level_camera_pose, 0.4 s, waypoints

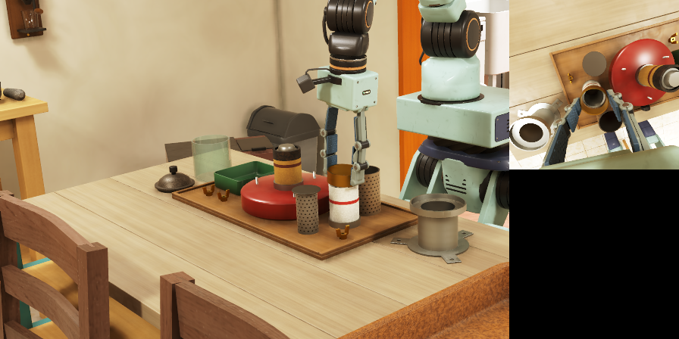R 133 431 1407, -6 99 8, -60 -10 80, 59. Base. Camera 547, -2 29 96, 100 7 0
R533608602494599508440490580059 B500500500

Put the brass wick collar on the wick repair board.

R533609602494599508440490580049
